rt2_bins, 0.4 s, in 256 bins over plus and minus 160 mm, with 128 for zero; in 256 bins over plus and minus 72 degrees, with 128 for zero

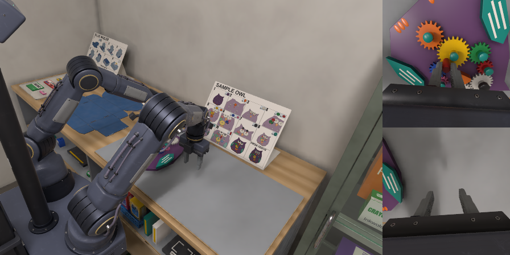R 482 -201 112, -1 -1 -100, 9 -100 1, 51. L 497 57 73, 1 0 -100, 61 79 0, 16. Base. Camera -141 -694 799, 65 53 -55, 67 -74 7

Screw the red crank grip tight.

0 128 128 128 128 128 128 136 128 128 128 129 128 42 254 128 128 128
